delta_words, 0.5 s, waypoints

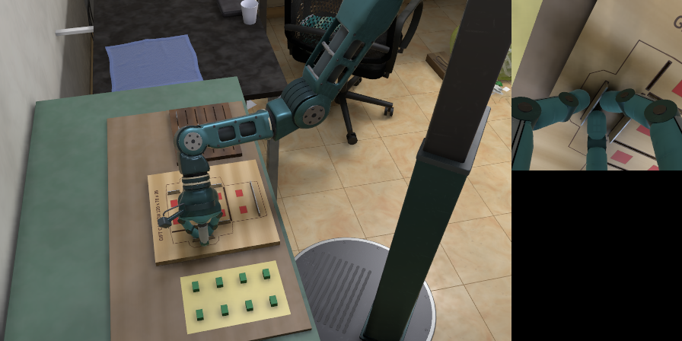R -126 976 751, -1 100 0, -21 0 98, 11, tips 0 -17 152, 11 6 152, -11 6 151. Base. Camera 1016, 0 71 70, 100 0 0

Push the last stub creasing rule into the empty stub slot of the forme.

R left 6 up 25 away 24 cw 10 open 4t500501501i503502501m497501501 B500500500
